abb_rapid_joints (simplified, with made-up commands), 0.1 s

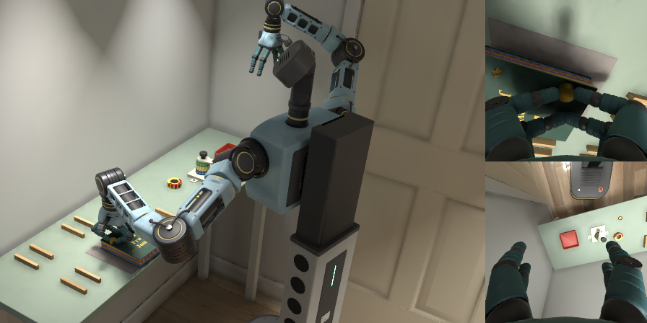R joints 149 49 -114 89 127 -114 -50, 406 -269 415, 0 0 -100, 0 100 0, 112, tips 19 -66 131, 19 66 131, -19 66 131, -19 -66 131. L joints -36 63 35 117 -107 92 40, 338 445 28, 4 -8 -100, 87 50 0, 14, tips 19 15 107, 19 -15 107, -19 -5 107, -19 4 107. Torso joints 644. Base. Camera -856 1266 1104, 58 -66 -48, -72 -69 8
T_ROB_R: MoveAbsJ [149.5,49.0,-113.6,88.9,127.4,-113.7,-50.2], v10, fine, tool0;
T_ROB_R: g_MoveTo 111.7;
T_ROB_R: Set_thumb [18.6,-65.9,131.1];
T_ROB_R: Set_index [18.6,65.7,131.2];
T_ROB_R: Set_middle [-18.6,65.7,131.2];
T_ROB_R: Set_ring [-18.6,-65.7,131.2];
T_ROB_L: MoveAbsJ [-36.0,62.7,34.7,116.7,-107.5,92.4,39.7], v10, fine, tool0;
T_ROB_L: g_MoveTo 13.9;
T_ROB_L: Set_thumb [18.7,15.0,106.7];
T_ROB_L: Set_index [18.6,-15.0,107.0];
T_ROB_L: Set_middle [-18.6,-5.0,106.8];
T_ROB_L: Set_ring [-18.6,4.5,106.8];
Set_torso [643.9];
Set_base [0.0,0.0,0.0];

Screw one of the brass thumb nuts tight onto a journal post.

T_ROB_R: Set_thumb [18.6,-65.8,131.2];
T_ROB_L: MoveAbsJ [-36.4,63.2,34.6,116.7,-106.8,92.3,34.5], v20, fine, tool0;
T_ROB_L: g_MoveTo 0.0;
T_ROB_L: Set_thumb [18.6,3.9,98.3];
T_ROB_L: Set_index [18.6,2.7,93.2];
T_ROB_L: Set_middle [-18.6,10.2,92.0];
T_ROB_L: Set_ring [-18.6,-10.2,92.1];
Set_base [0.0,0.1,0.0];
